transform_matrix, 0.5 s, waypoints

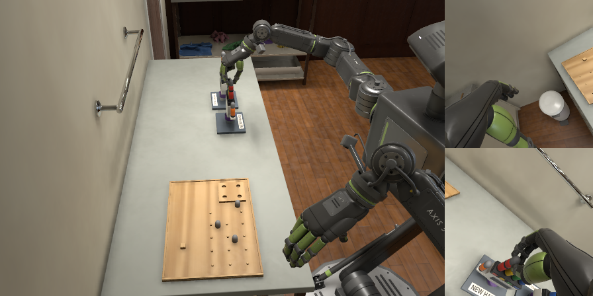R 351 -658 226, 3 -2 -100, 98 -19 3, 6, tips 14 37 124, 25 61 125, 5 55 122, -10 43 56, -22 42 51. L 454 226 336, 0 0 -100, -100 0 0, 96, tips 15 12 123, 21 -106 124, 4 -106 125, -13 -107 122, -28 -104 102. Base. Camera 758 646 949, -21 -76 -61, -96 28 -1
right matrix: 0.190 0.981 0.027 0.351 0.982 -0.189 -0.025 -0.658 -0.019 0.031 -0.999 0.226; gripper: 0.006; thumb: 0.014 0.037 0.124; index: 0.025 0.061 0.125; middle: 0.005 0.055 0.122; ring: -0.010 0.043 0.056; little: -0.022 0.042 0.051
left matrix: 0.000 -1.000 0.000 0.454 -1.000 0.000 -0.001 0.226 0.001 0.000 -1.000 0.336; gripper: 0.096; thumb: 0.015 0.012 0.123; index: 0.021 -0.106 0.124; middle: 0.004 -0.106 0.125; ring: -0.013 -0.107 0.122; little: -0.028 -0.104 0.102
base: 0.000 0.000 0.000

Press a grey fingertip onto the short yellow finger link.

right matrix: 0.191 0.981 -0.006 0.351 0.981 -0.191 -0.011 -0.658 -0.012 -0.004 -1.000 0.224; gripper: 0.000; thumb: 0.018 0.063 0.113; index: 0.022 0.047 0.120; middle: 0.005 0.046 0.119; ring: -0.010 0.043 0.055; little: -0.021 0.042 0.051
left matrix: 0.000 -1.000 -0.001 0.455 -1.000 0.000 0.001 0.223 -0.001 0.001 -1.000 0.336
base: 0.000 0.000 -0.001
